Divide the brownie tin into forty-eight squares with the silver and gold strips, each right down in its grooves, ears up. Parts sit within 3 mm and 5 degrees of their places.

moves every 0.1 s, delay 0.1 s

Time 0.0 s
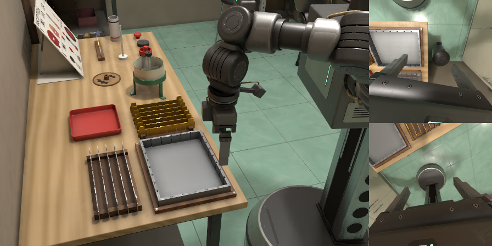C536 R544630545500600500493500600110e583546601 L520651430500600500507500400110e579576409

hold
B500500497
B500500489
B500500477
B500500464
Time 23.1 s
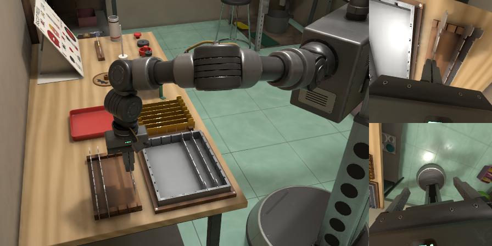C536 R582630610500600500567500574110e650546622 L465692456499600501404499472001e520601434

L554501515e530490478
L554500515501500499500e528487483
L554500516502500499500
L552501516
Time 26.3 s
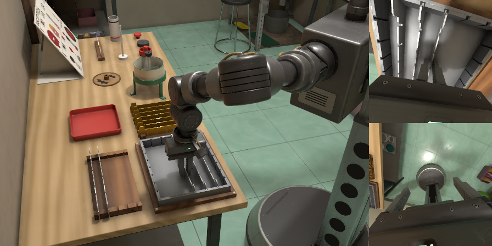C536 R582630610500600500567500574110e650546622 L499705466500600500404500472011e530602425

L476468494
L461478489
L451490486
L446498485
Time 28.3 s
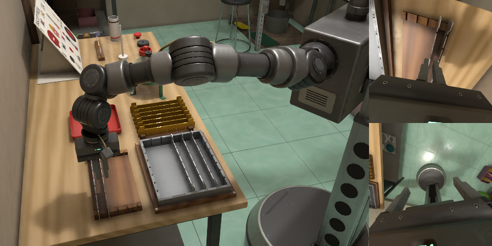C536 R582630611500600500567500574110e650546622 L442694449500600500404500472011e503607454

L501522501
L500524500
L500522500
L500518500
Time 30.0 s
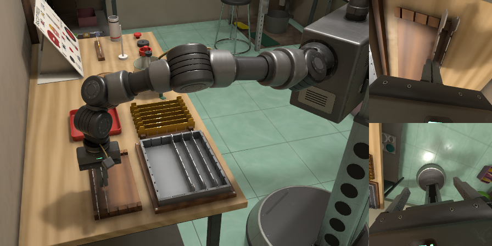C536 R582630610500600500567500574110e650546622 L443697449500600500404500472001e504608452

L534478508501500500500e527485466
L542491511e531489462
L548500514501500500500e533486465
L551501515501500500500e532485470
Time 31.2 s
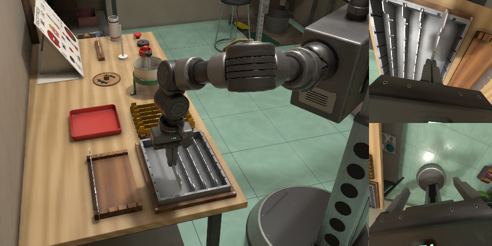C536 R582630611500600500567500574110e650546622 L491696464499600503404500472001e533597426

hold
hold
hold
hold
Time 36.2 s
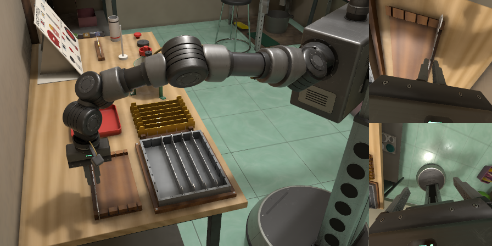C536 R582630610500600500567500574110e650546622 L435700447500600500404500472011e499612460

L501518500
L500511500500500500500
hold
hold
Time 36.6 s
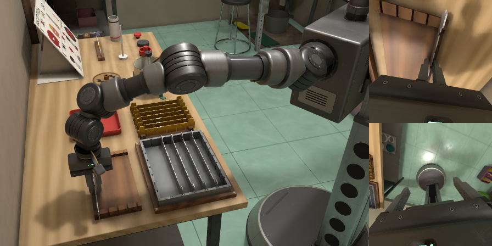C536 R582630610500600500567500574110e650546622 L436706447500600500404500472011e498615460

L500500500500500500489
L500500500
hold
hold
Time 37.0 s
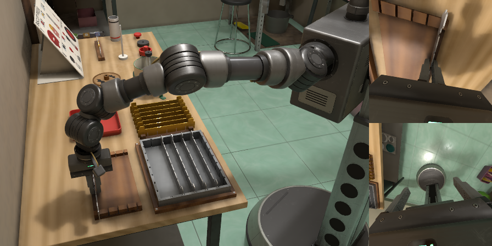C536 R582630610500600500567500574110e650546622 L436706447500600500404500472002e498615460

hold
hold
L500483500
L503467501
L515461505
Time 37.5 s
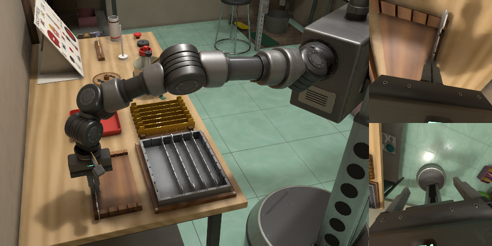C536 R582630610500600500567500574110e650546622 L435705447500600500404500472001e498614460

L531468509
L543481511501500500500
L548492512e534484455
L553500515e535484460
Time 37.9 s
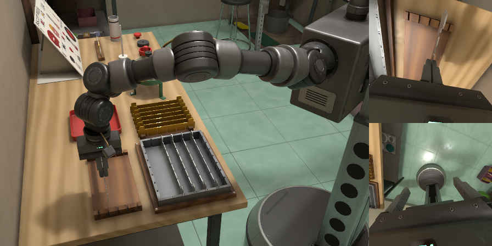C536 R582630611500600500567500574110e650546622 L447692450499600501404499472001e510602446

L558501517501500499500e537485463
L561501518502500500500e537488466
L561500517
L553505514
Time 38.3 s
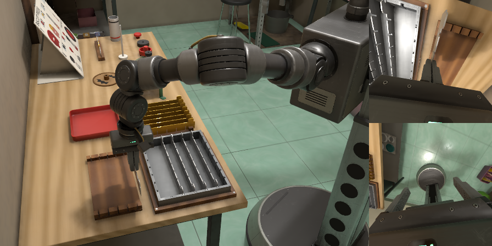C536 R582630611500600500567500574110e650546622 L469692457498600502404499472001e525596432

L540513511501500499500
L523514507
L510508504
hold
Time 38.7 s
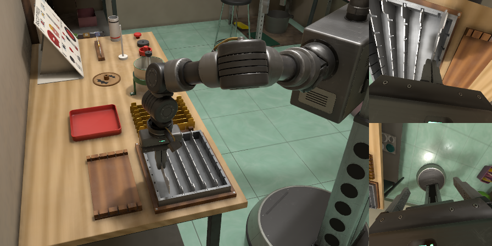C536 R582630610500600500567500574110e650546621 L483695461498600503404499472001e529596429

hold
hold
L500505500
L500510499
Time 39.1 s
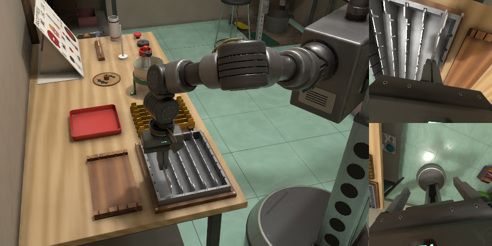C536 R582630610500600500567500574110e650546621 L483696461499600503404500472001e529597429

L501510498
L501505497
L501502498499500500500
L501503499497500499500
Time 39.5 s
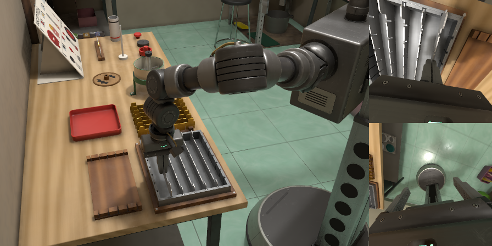C536 R582630610500600500567500574110e650546621 L483699461499600504404500472001e528598428

L500506500
L500508501
L500510501499500500500
L500512501
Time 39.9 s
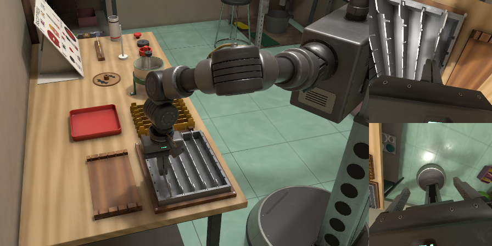C536 R582630610500600500567500574110e650546621 L483702461500600501404500472001e526600429

L500513501
L500512500
hold
L501503500
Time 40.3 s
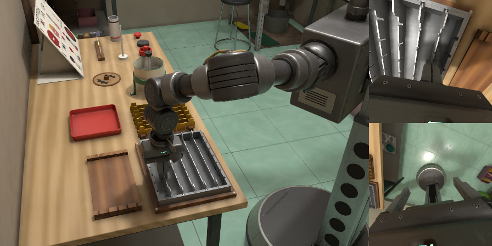C536 R582630610500600500567500574110e650546621 L483707461500600500404500472001e524603429

hold
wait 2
L500501500500500500510
hold
hold
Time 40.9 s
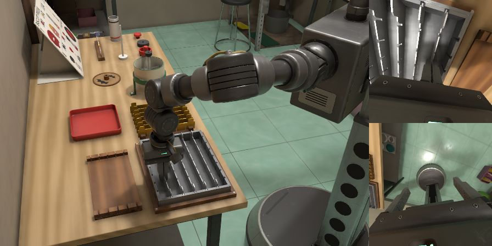C536 R582630610500600500567500574110e650546621 L483707461500600500404500472001e524603429

hold
hold
hold
L500490501
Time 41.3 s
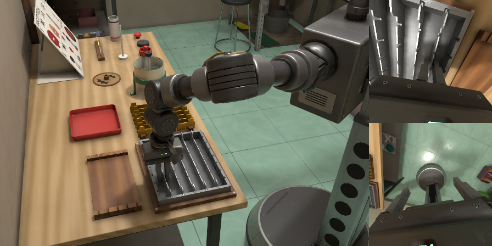C536 R582630610500600500567500574110e650546621 L483707461500600500404500472011e524604429

L500473501
L500464509500507500500
L500468522500519500500
L499481535500530500500
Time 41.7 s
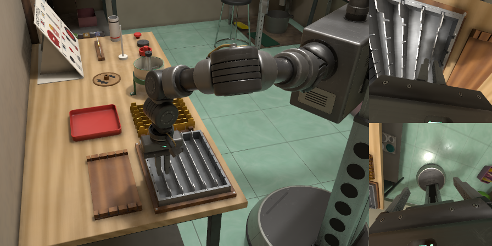C536 R582629610500600500567500574110e650546621 L483697463500600500403500478011e526598431

L497492542500534500500e480499520
L497498545500535500500
L497500546500535500500
L498499546500534500500
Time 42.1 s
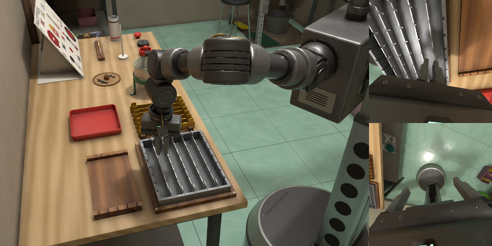C536 R582630610500600500567500574110e650546621 L482694479500600500403500523011e518597439

L498499546501535500500
L498499546501535500500
L498499546501534500500
L497499546500534500500
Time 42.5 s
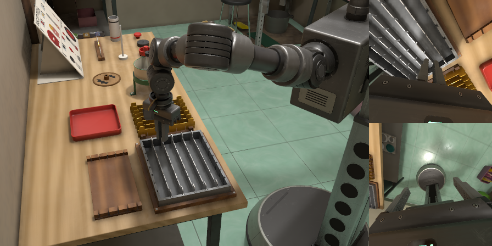C536 R582630610500600500567500574110e650546621 L481694497500600500424500565011e509593454

L497498546500535500500
L498499542501532500500
L499499535501526500500
L499499523501518500500
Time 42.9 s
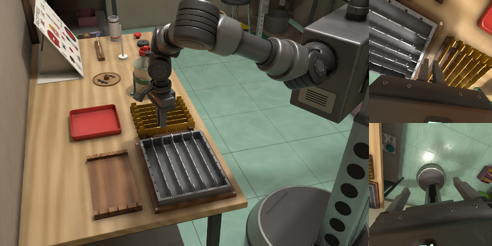C536 R582630611500600500567500574110e650546621 L480694513500600500456500590011e505589468

L499499511501509500500
hold
L500500500500500500500
hold
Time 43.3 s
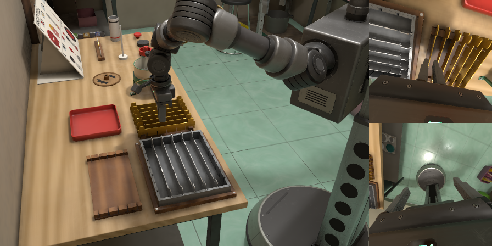C536 R582630611500600500567500574110e650546621 L480693519500600500472500596011e504587473

hold
L500509500
L500518499
L500524499
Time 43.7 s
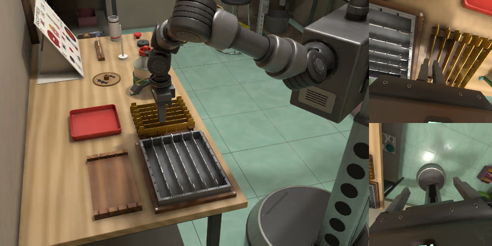C536 R582630611500600500567500574110e650546622 L480696519500600500472500596011e503589474

L499524500
L500520500
L500515500
L500508500
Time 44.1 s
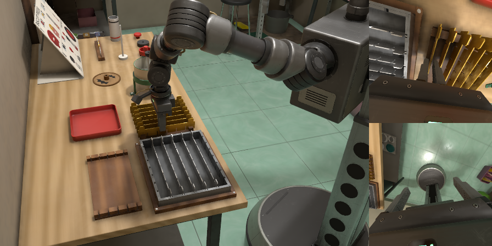C536 R582630611500600500567500574110e650546622 L479704519500600500472500596011e500594476

hold
hold
L501500500500500500489
hold
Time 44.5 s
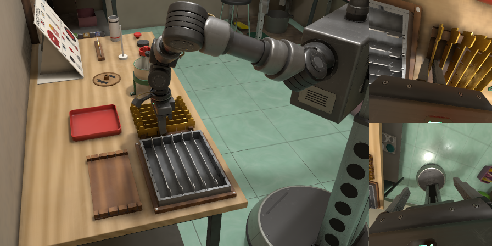C536 R582630610500600500567500574110e650546622 L479706519500600500472500596011e499594477

hold
hold
hold
hold
L500483500
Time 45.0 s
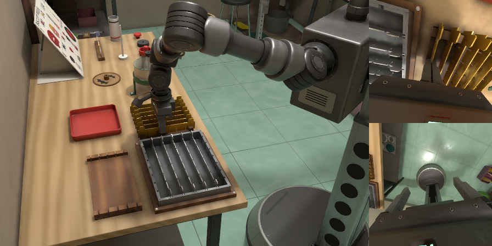C536 R582630610500600500567500574110e650546622 L480706519500600500472500596001e499594477

L500468498
L504461486
L510469470
L513481454500500499500
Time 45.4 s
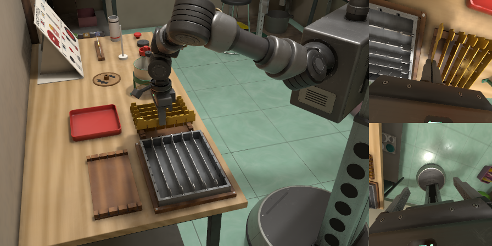C536 R582630611500600500567500574110e650546622 L481693514500600500472500596001e505588468

L515493445
L516500440500500498500
L518501440e529512443
L518500440e533508450
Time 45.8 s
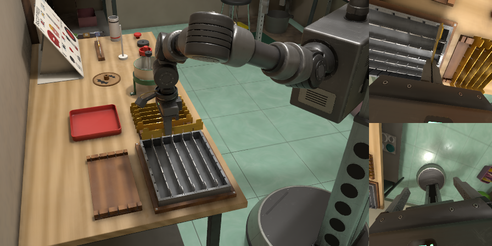C536 R582630610500600500567500574110e650546622 L487692491502600501472499596001e516592445

L518500441500500499500e537500458
L518501441
L517501440499500499500
L517500439499500499500
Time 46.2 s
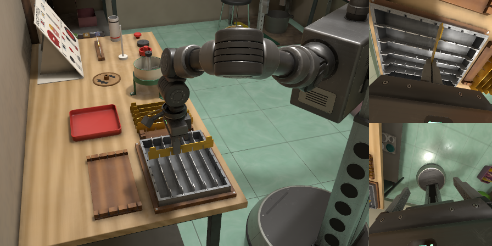C536 R582630610500600500567500574110e650546622 L495692468503600502472499596001e531590430

L516500442
L514507453500500499500
L510513467
L505512483
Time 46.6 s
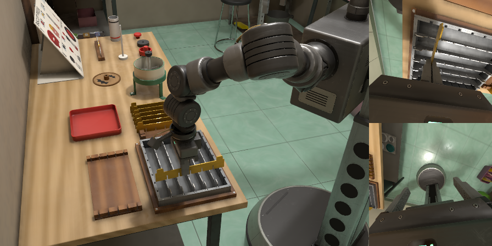C536 R582629610500600500567500574110e650546622 L500695450504600502472499596001e542588425

hold
hold
hold
hold
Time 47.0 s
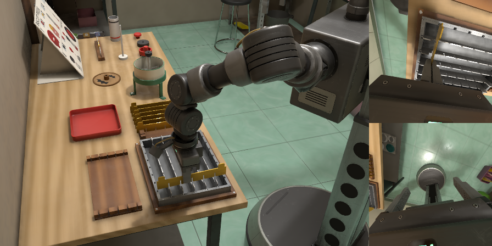C536 R582630611500600500567500574110e650546622 L501696448504600502472499596001e542588425

L500500500
L500501500500500499500
L500506500
L500510500
